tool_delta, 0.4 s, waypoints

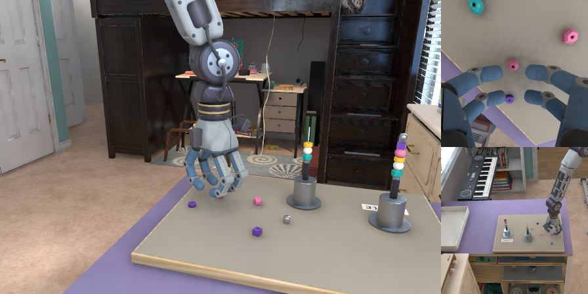R -13 294 639, 0 100 0, 67 0 -74, 26, tips 18 -21 131, 18 21 131, -18 20 130, -18 -20 131. Base. Camera 334, 0 30 95, 100 0 0

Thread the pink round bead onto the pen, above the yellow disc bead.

R498498527500500497501t500500500i500501500m500500500r500500500 B500500500
